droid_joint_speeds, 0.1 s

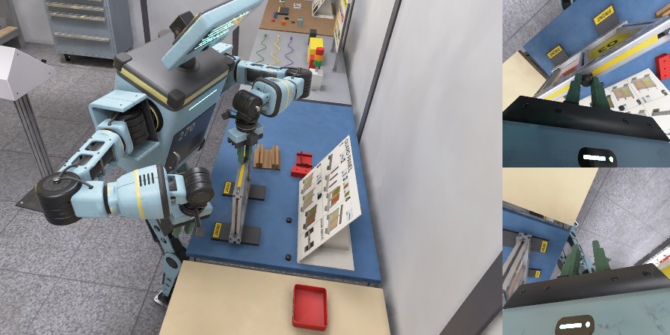R joints 119 79 -97 122 -75 104 74, 319 -384 229, -30 0 -95, -47 -87 14, 24. L joints 112 8 -82 112 97 -97 -99, 326 -33 263, 0 0 -100, 40 91 0, 19. Torso joints 466. Base. Camera 775 -950 1043, -33 71 -63, 88 46 6

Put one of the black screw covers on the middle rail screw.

[0.00, 0.00, 0.00, 0.00, 0.00, 0.00, 0.00, 0.78, -0.03, 0.00, -0.03, 0.01, -0.04, 0.02, 0.00, 1.00, 0.000, 0.000, 0.000, 0.00]
